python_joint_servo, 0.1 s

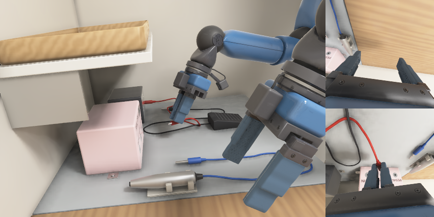R joints -18 13 93 4 -73 -7, 599 -34 69, 48 23 -85, -42 91 0, 11. L joints 17 2 117 9 -88 -15, 530 320 124, 53 0 -85, 0 100 0, 94. Torso joints 690. Camera 626 612 336, 1 -94 -35, -99 2 -10
right.servo_j([-0.308, 0.221, 1.619, 0.076, -1.282, -0.131])
right.gripper.move(0.011)
left.servo_j([0.303, 0.038, 2.034, 0.157, -1.534, -0.270])
left.gripper.move(0.094)
torso.move(0.690)

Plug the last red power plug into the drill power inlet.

right.servo_j([-0.337, 0.273, 1.538, -0.078, -1.253, 0.140])
right.gripper.move(0.000)
